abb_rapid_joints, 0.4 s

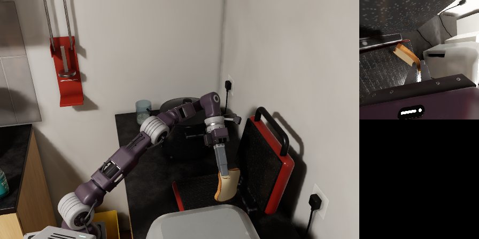R joints -25 57 20 44 -53 110 36, 595 75 1116, 0 -70 -71, 0 -71 70, 10. Camera 234 -841 1936, 19 83 -53, 98 -22 0
MoveAbsJ [-25.0,57.0,20.4,43.8,-52.5,109.6,35.7], vmax, fine, tool0;
g_MoveTo 10.2;

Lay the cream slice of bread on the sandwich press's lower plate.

MoveAbsJ [-27.1,54.0,20.1,57.7,-47.9,103.9,46.6], vmax, fine, tool0;
g_MoveTo 10.0;
